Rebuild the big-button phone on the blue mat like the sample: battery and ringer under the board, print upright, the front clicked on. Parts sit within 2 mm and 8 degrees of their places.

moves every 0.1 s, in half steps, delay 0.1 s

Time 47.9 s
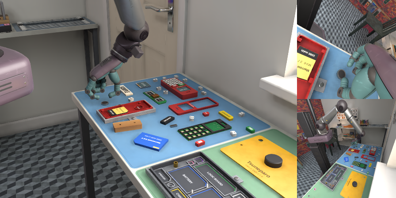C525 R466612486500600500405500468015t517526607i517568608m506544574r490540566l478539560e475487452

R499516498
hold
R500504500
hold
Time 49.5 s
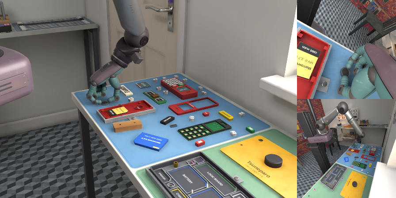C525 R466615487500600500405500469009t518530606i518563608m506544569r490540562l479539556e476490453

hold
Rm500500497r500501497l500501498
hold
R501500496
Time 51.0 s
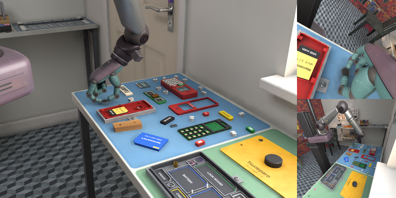C525 R467612486500600500405500469009t518530607i518563608m506545563r490543556l478541551e476489452

R533428489500506500500
R560442481500510500500e501468467
R584460472500514500500
R601480464500516500500
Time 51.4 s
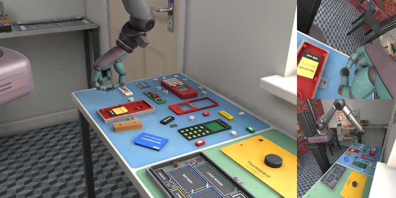C525 R472602485500600500404500472009t518530607i518563608m506545563r490543556l478541551e475481448

R606496459500518500500
R593516460500516500500
R576532466500514500500
R549546476
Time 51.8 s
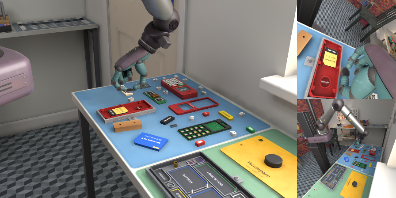C525 R489602478500600500402500481009t518530607i518563608m506545563r490543556l478541551e480483442

R528554484
R510546492
R503532497500502498500
hold
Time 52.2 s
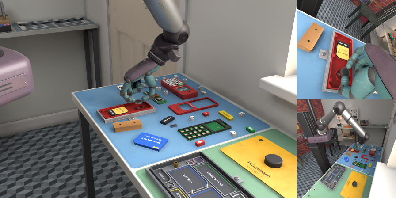C525 R493610476499600500401499484009t518530607i518563608m506545563r490543556l478541551e484490441

hold
R499500498500500500500
hold
hold
R500500500
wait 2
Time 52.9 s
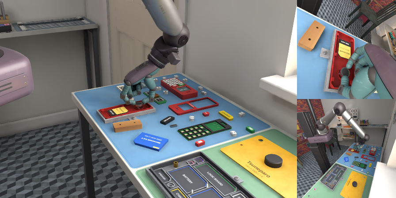C525 R494611476500600500401500484009t518530607i518563608m506545563r490543556l478541551e484492441

R498500500
R498502500
R498506500
R500508500
R500508500
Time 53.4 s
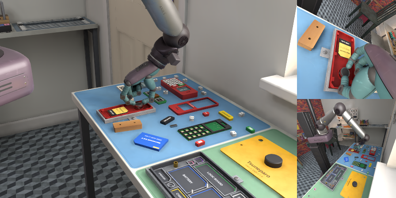C525 R493611476500600500401500484009t518530607i518563608m506545563r490543556l478541551e485492441

R500508500
hold
hold
hold
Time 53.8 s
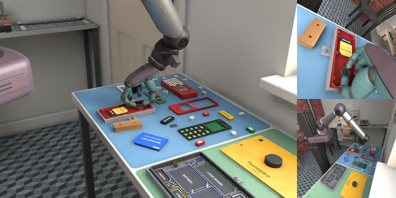C525 R494613476500600500401500484009t518530607i518563608m506545563r490543556l478541551e485493442

hold
R499498498
R499496498
hold
hold
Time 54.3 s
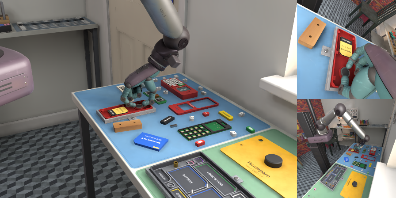C525 R494613476500600500401500484009t518530607i518563608m506545563r490543556l478541551e485493442

hold
R498500500
hold
R498502500
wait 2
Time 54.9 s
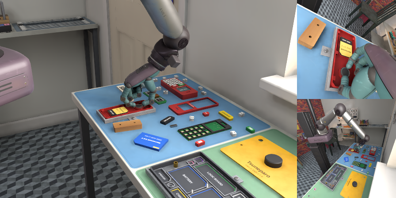C525 R494613476500600500401500484009t518530607i518563608m506545563r490543556l478541551e485493442

hold
Rt500503499i500495498
Rt500501499i500498499
Rt500499500i500501500
Rt500497500i500503500
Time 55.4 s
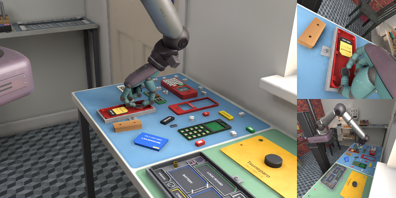C525 R494613476500600500401500484009t518530607i518563608m506545563r490543556l478541551e485493442

hold
hold
R499498498
R499494498
R499486498500502500500
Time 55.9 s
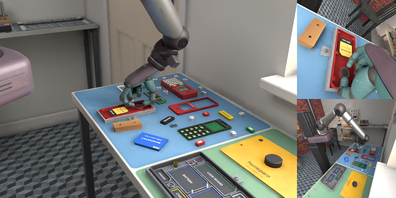C525 R493613476500600500401500484013t518527606i518566608m506545563r490543556l478541551e485493442

R499466498i500501500m500500502r500499501l500499501
R500446498500504500500t500501499i500499499m500499511r500497510l501498509
R510436494500516500500t500503499i500496499m500499510r500498509l501498508
R521438489500534500500t500501500i500499500m500500507r500499507l501499506e493456470
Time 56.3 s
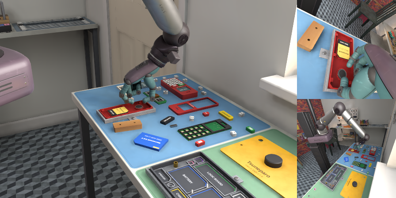C525 R494609476500600500401500485013t518527606i518566608m506544567r490541559l478540553e484490440

R538454478500560500500t500502499i500498499r500500502
R554470472500582500500t500500501i500501500m500500501l500500501
R562486463500600500500
R569494461500608500500
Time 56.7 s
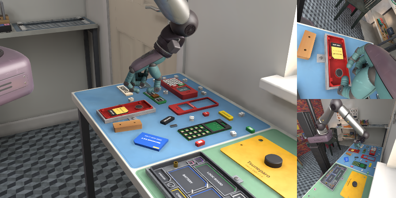C525 R498601474500600500401500512009t518530606i518564607m506544574r490540566l479539559e484484434

R569498459500612500500
R570498457500614500500
R568498456500614500500e500476430
R566498454500614500500e495474435
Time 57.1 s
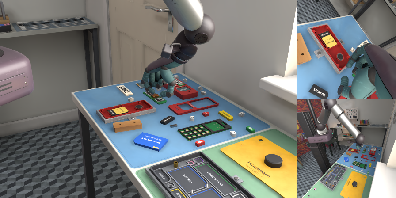C525 R509600467500600500426500567010t518529607i518565608m506543574r490540566l479539560e486481421

R564498453500614498500e490472438
R562498453500614498500e490474438
R560498452500614498500e488476438
R560498452500614500500e490480438
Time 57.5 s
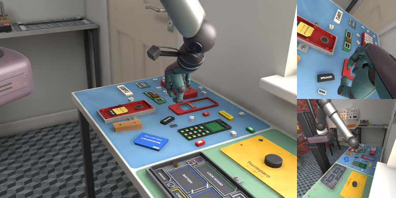C525 R520600460500600500480500598010t518529607i518565608m506543574r490540566l479539560e485476411

R558498452500614498500e492488428
R556500454500610498500e498504405
R543502459500590500500
R526504467500568502500
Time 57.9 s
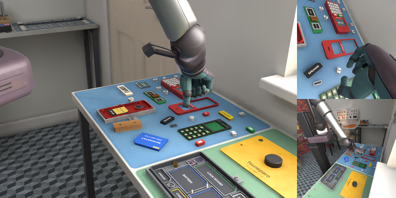C525 R530600453500600500542500591010t518529607i518565608m506543574r490540566l479539560e483474400

R518500475498550501500
R517494479500544500500
R521490478499542498500
R525496479500548498500
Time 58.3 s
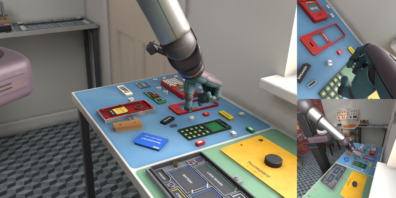C525 R534601448499600500570501571010t518529607i518565608m506543574r490540566l479539560e484484377

R529506480500554498500
R527522482500550498500
R520536486500536498500
R510538494e515554489
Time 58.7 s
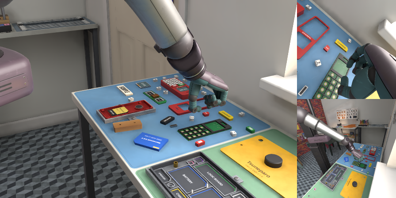C525 R539602445499600500587501549010t518529607i518565608m506543574r490540566l479539560e485494368

R502532499
hold
R498508500
hold
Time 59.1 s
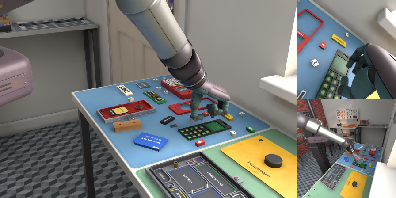C525 R540607444500600500591500542010t518529607i518565608m506543574r490540566l479539560e487501366

hold
R496500499
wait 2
R498508500
R496520501
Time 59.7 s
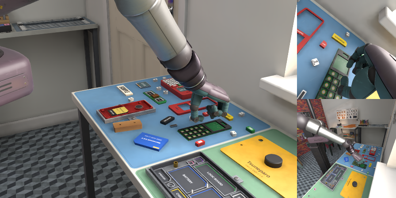C525 R540608444500600500591500542010t518529607i518565608m506543574r490540566l479539560e487502366

R496530501
R496532501
R496528499
R498522500
